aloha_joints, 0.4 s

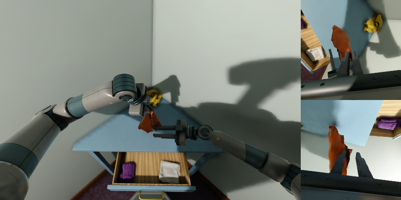R joints 21 44 -57 107 -83 28 -63, 480 -35 923, 21 90 -37, -97 22 0, 34. L joints 54 24 -61 128 -131 100 -15, 523 6 1080, 33 -29 -90, 92 -10 37, 9. Torso joints 874. Base. Head 0 49. Camera 134 -1 1597, 66 0 -75, 0 -100 0
[0.944, 0.413, -1.073, 2.233, -2.283, 1.739, -0.264, 0.07, 0.367, 0.765, -0.993, 1.875, -1.445, 0.489, -1.092, 0.27, 0.874, 0.000, 0.000, 0.000, 0.000, 0.848]

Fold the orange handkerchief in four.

[0.944, 0.413, -1.073, 2.233, -2.282, 1.739, -0.264, 0.04, 0.378, 0.720, -1.020, 1.851, -1.497, 0.474, -1.056, 0.24, 0.874, 0.000, 0.000, 0.000, -0.001, 0.848]
